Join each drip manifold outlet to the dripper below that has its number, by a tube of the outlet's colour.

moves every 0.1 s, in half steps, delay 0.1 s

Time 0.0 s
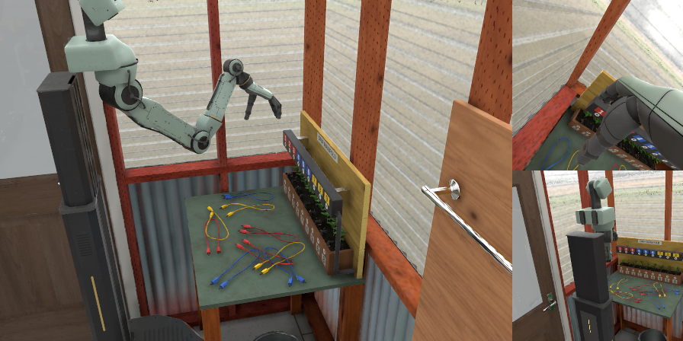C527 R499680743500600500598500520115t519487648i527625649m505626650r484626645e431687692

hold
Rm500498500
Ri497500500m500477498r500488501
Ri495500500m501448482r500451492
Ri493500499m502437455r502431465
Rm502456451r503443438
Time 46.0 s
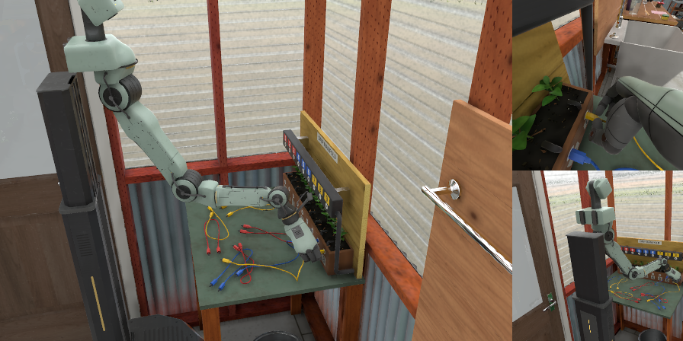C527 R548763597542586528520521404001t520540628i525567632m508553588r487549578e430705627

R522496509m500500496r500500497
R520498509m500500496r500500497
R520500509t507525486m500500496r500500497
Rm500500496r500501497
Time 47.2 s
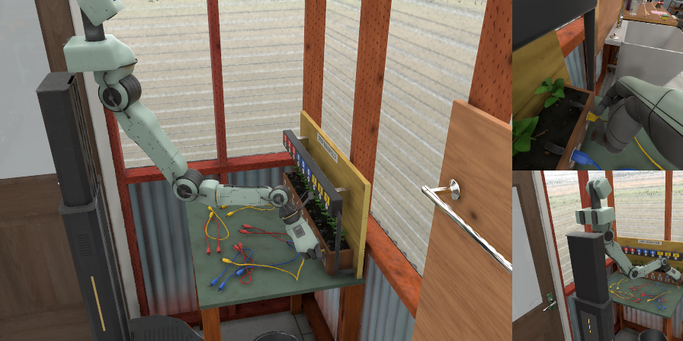C527 R549762597543586528520521404001t518541629i525567632m508554576r487551568e430705627

hold
hold
R498504500
hold
hold
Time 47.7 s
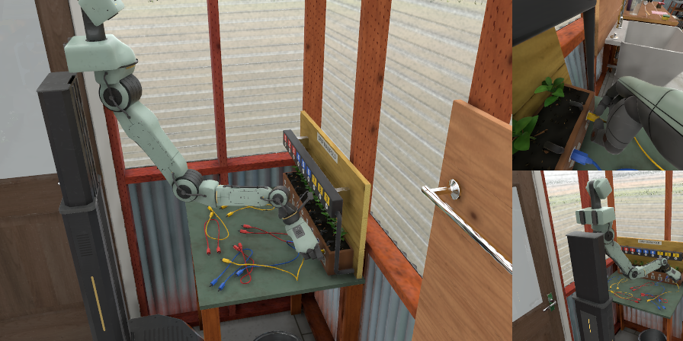C527 R549762597543586528520521404001t519541629i525567632m508554576r487552568e430705627

R500504502t503514494i502488493
R502504502t500501500i500499500
Rt500499500i500501500
hold
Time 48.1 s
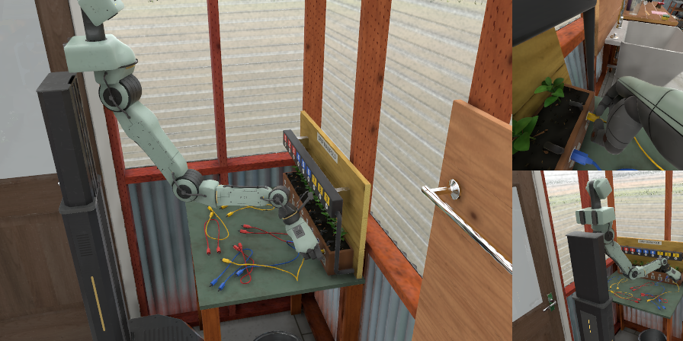C527 R549762597543586528520521404001t518540629i524567632m508554576r487552568e430705627

Rt500498500i500502500
Ri500502500
R496498498t501495500i500506500m500500501r500500501
R492494496t503492501i499510499m500499506r500498505
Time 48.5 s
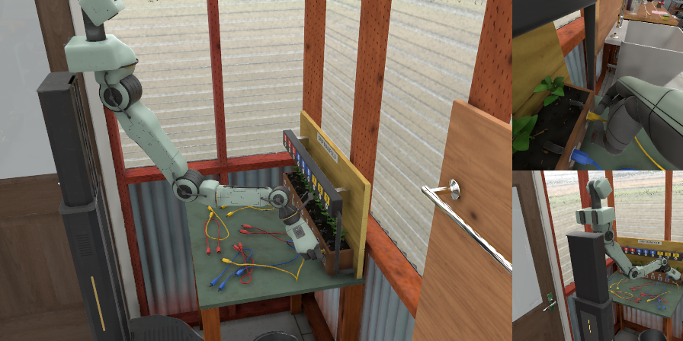C527 R549763597542586528520521404006t518537629i524570632m508554576r487552568e430705627

R484488495500496502500t503495500i499508499m500498509r500499506
R478484493502490504500t502499499m500498509r500499507
R469484489502480508500t501502499m499500507r500499506
R461484486499470512500t501502500r500498505
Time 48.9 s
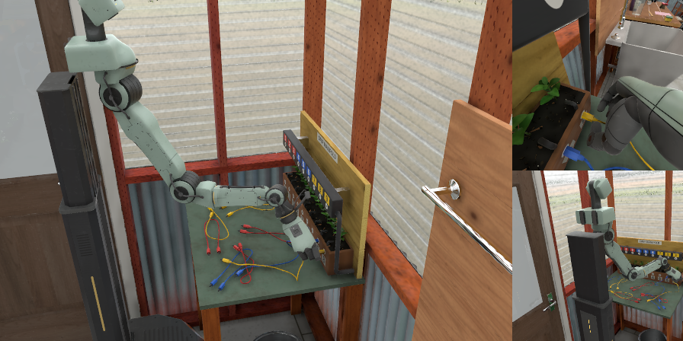C527 R543760595537587531527522406012t521533628i524578631m508552587r487549577e426707626

R455486486497458516500t501502500m500501503r500499503
R447490487497450516500
R442492489495444516500i500499500m500500501
R438494491493440514500
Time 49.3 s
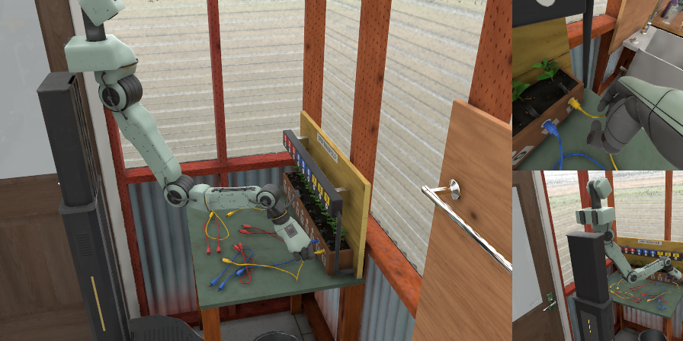C527 R531757593514592538556524421011t522535629i523578631m508552589r487548579e422709622

R436496493491440512500
R436500497491440512500
R436502499494438508500
R436504501496438506500
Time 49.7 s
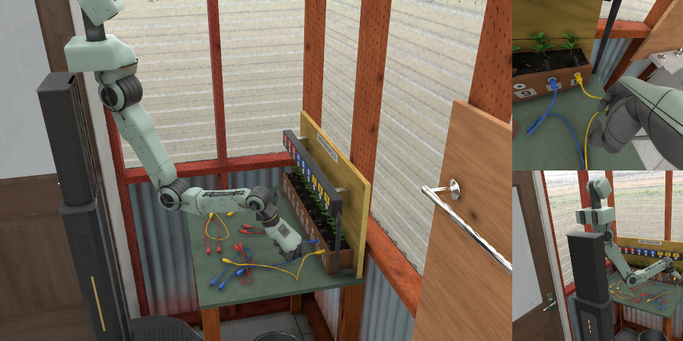C527 R516757592490594533585525453010t522535628i524577631m508552589r487548579e416711620

R438506503496438502500
R440506503498438498500
R440506501500438494500
R442506501500440490500
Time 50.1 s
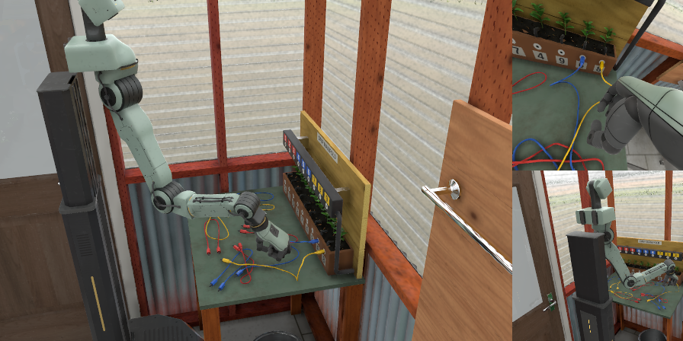C527 R501758592479595523597522496010t522535628i524577631m508552589r487548579e411712618

R442508501501440488500
R442506501501440486500
R442504499499442482500
R440506499499444482500
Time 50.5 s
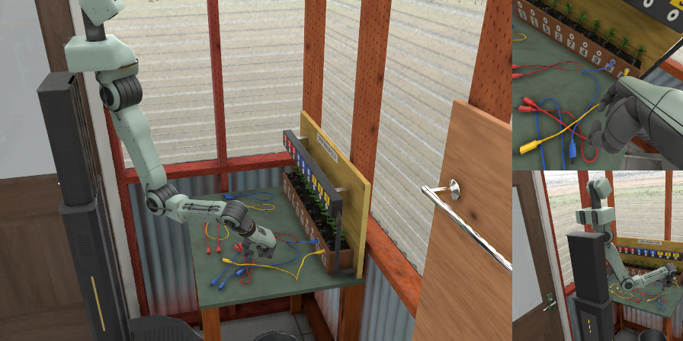C527 R489760592483598513591511540010t522535628i524577631m508552589r487548579e404714618

R442504499499448482500
R448504502499456484500
R458504502498468490500
R470504501498478494500
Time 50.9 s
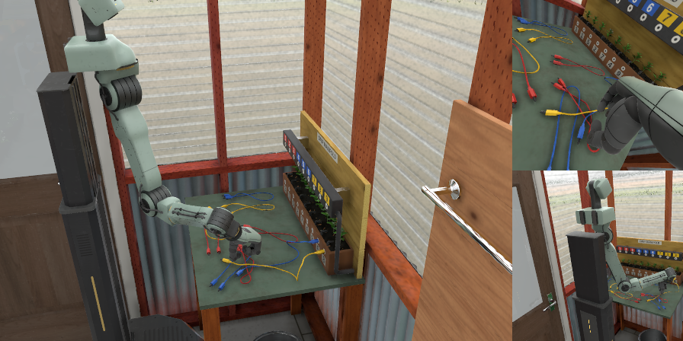C527 R478760592492599507573501568010t522535628i524577631m508552589r487548579e399716619

R482502501500486496500
R490502500500492500500
hold
R500500500
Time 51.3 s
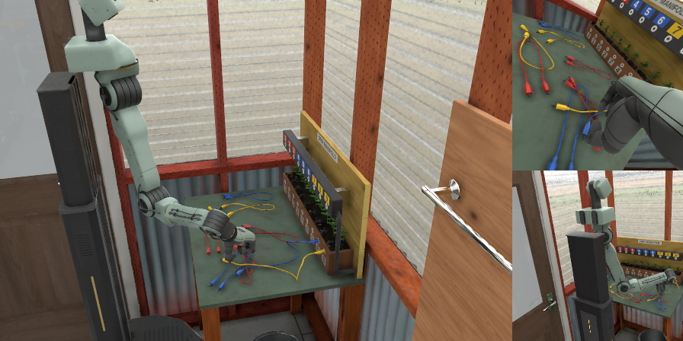C527 R475761592494600506568500573010t522535628i524577631m508552589r487548579e398716619

hold
hold
R494506508504498504500t500499500i500501500
R485516517508494508500
R475522527511490513500
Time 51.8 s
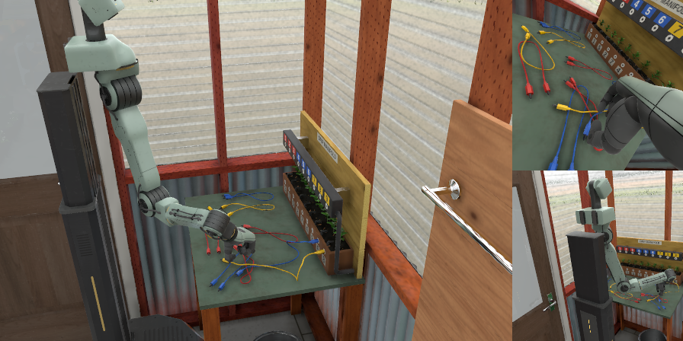C527 R474762593491599508567500574011t522535628i524578631m508552589r487548579e399716619

R468526535515486517500
R466528536515488519500
R468528535513490519500
R477528527511494515500
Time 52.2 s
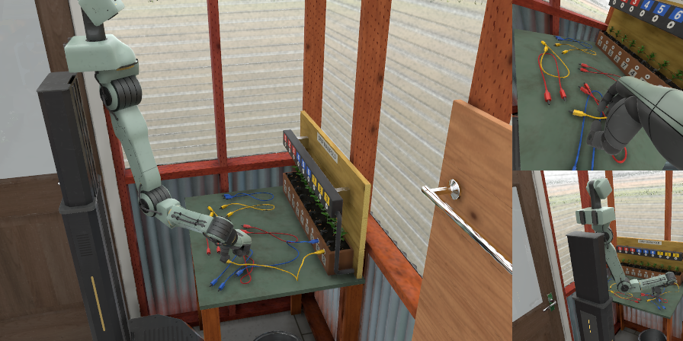C527 R467767600480597516561500579012t522534629i524578631m508552589r487548579e399716619

R487524517508500508500
R494516508
R498508502
R500504500
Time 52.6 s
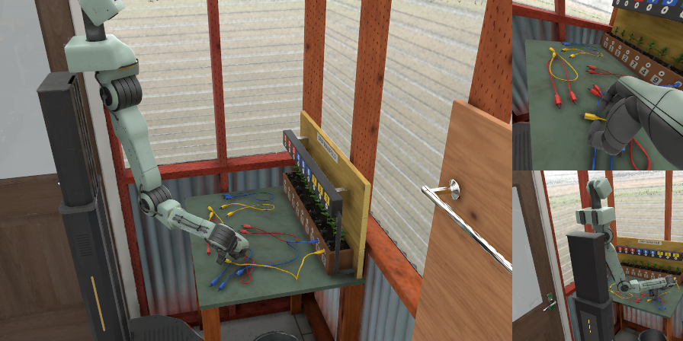C527 R463772604472594521560500580012t522534629i524578631m508552589r487548579e399716620

hold
hold
hold
R500506508
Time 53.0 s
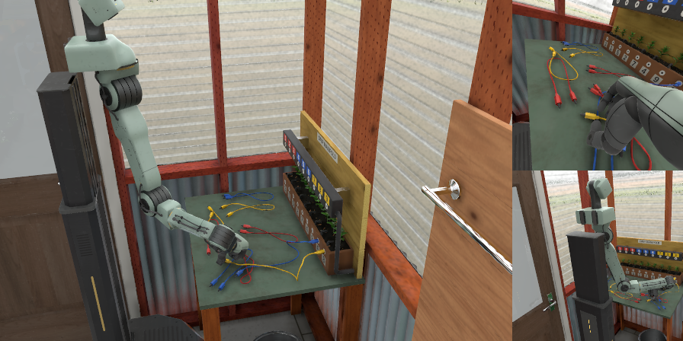C527 R463772604472594521560500580012t522534629i524578631m508552589r487548579e399716620

R501514518
R501520520
R501524518500502500500
R499526512
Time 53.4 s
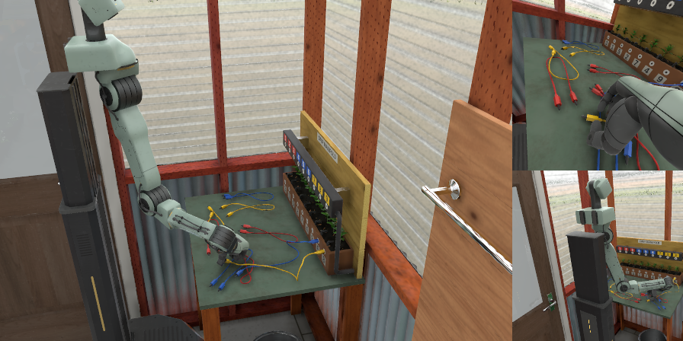C527 R464776608472594521560500580012t522534629i524578631m508552589r487548579e398716621

R500524506
R500516502
R500510500
R500506500
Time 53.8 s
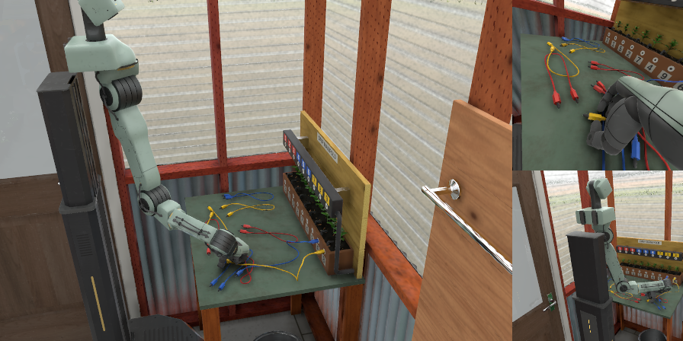C527 R464781609472594521560500580012t522534629i524578631m508552589r487548579e398717622

R500504500
hold
hold
R500498500t500503500i500496500
